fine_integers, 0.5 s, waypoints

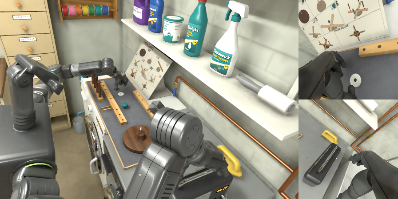R 440 -399 332, 0 0 -100, 100 0 0, 96, tips 15 -12 123, 21 106 124, 4 106 125, -13 107 122, -28 104 102. L 552 454 60, 0 -1 -100, -86 -51 1, 31, tips 16 -15 108, 16 -79 108, 6 -44 74, -10 -40 66, -22 -39 60. Base. Camera 167 -611 762, 41 72 -57, 89 -44 8
43999,-39931,33222,-22202,-22196,24,9600,1496,-1202,12307,2111,10563,12425,395,10631,12533,-1254,10667,12163,-2815,10435,10223,55176,45412,5976,27204,-15555,28,3144,1571,-1493,10773,1609,-7920,10808,625,-4354,7444,-986,-4032,6607,-2159,-3893,5958,0,0,0

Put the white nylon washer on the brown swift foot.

44010,-39899,33226,-22203,-22194,26,9600,1492,-1200,12307,2112,10562,12425,393,10631,12533,-1256,10665,12164,-2816,10434,10224,55035,46141,3129,27438,-15373,-5,3189,1533,-1510,10789,1612,-7925,10803,625,-4352,7519,-921,-3997,6612,-2139,-3892,5968,3,-6,-1
